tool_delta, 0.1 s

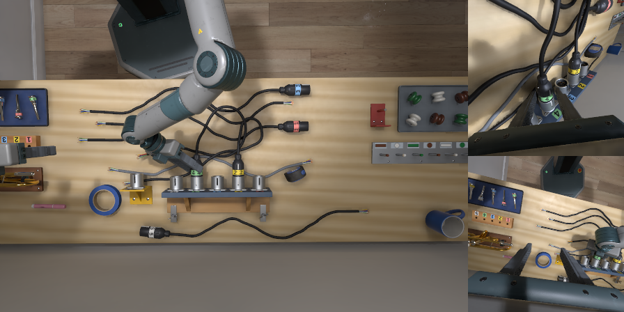R -524 796 -29, 5 100 2, 100 -5 7, 75. L -148 1068 -97, 56 67 -49, 77 -64 1, 51. Base. Camera 1132, 0 100 -5, 100 0 0

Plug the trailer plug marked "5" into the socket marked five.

R464517528494500523500 L495519460504503499500 B500500500
